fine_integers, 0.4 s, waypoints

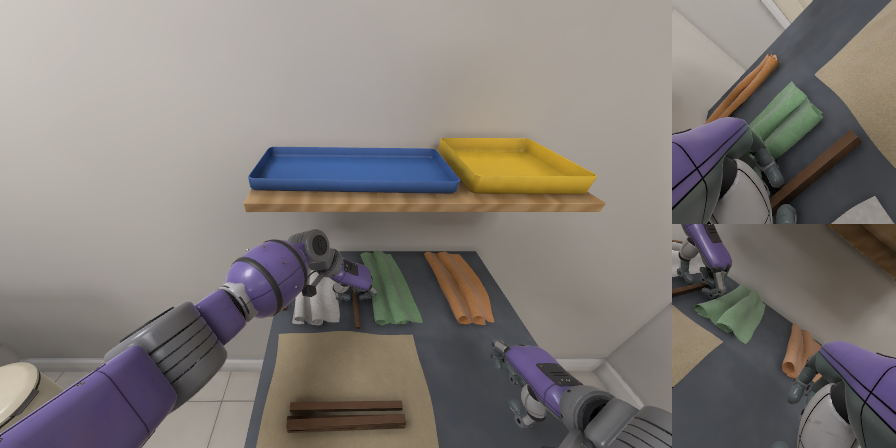R 382 -285 59, 18 0 -98, 98 1 18, 25, tips 16 19 106, 17 74 108, 6 43 74, -10 40 66. L 612 -46 -3, 17 0 -99, -4 100 -1, 10, tips 18 -29 107, 18 -65 108, 6 -43 75, -10 -40 66. Base. Head 0 36. Camera 183 0 542, 81 0 -58, 0 -100 0
38162,-28528,5854,21228,21332,1856,2450,1610,1908,10629,1671,7392,10774,575,4324,7421,-980,4045,6555,61236,-4608,-296,-590,29693,-98,967,1757,-2924,10657,1769,-6462,10772,613,-4320,7462,-996,-4020,6582,0,0,0,24,6221

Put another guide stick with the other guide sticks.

38135,-28507,5833,21228,21333,1854,2446,1601,1889,10626,1674,7398,10769,573,4326,7431,-981,4053,6479,61254,-4617,-363,-594,29684,-84,241,1757,-3424,10657,1773,-5949,10755,609,-4323,7473,-996,-4014,6554,-10,10,0,45,6224
